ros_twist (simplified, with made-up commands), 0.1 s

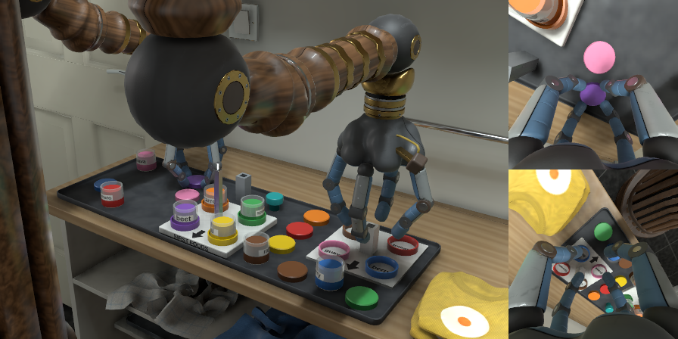R 481 -281 122, 0 0 -100, 0 100 0, 62, tips 0 -41 179, 41 0 179, 0 41 179, -41 0 179. L 657 190 25, 0 0 -100, -95 31 0, 45, tips 0 31 178, 32 0 179, 0 -34 178, -32 1 178. Base. Camera -342 -539 571, 80 46 -39, 50 -86 1

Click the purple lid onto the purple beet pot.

right_twist: {linear: {x: 0.000, y: 0.000, z: 0.000}, angular: {x: 0.00, y: 0.00, z: 0.00}}
right_gripper: {position: 0.062}
right_thumb: {thumb_x: 0.000, thumb_y: 0.000, thumb_z: 0.000}
right_index: {index_x: 0.000, index_y: 0.000, index_z: 0.000}
right_middle: {middle_x: 0.000, middle_y: 0.000, middle_z: 0.000}
right_ring: {ring_x: 0.000, ring_y: 0.000, ring_z: 0.000}
left_twist: {linear: {x: -0.060, y: -0.006, z: 0.130}, angular: {x: -0.01, y: 0.02, z: 0.08}}
left_gripper: {position: 0.030}
left_thumb: {thumb_x: 0.000, thumb_y: 0.000, thumb_z: 0.000}
left_index: {index_x: 0.000, index_y: 0.000, index_z: 0.000}
left_middle: {middle_x: 0.000, middle_y: 0.000, middle_z: 0.000}
left_ring: {ring_x: 0.000, ring_y: 0.000, ring_z: 0.000}
cmd_vel: {linear: {x: 0.000, y: 0.000}, angular: {z: 0.00}}
